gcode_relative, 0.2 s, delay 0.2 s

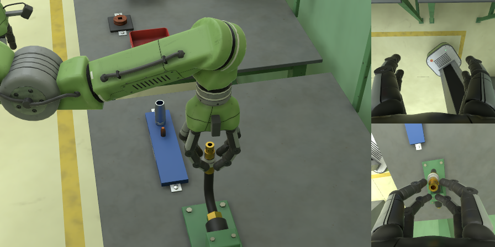R 454 -615 191, 0 1 -100, 72 -70 -1, 24, tips 18 -19 147, 18 21 146, -18 11 146, -18 -11 146. L 381 -74 186, 1 -2 -100, -64 -77 1, 126, tips 18 74 147, 18 -74 147, -18 -74 147, -18 74 147. Base. Camera -165 -1101 979, 56 49 -67, 66 -75 0

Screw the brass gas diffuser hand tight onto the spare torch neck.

T1 G91 G1 X7.4 Y-0.2 Z0.5 A-0.2 B-0.1 C24.3 S26.3
T1 M100 (index) 0.0 -2.1 0.1
T1 M100 (middle) 0.0 0.6 0.9
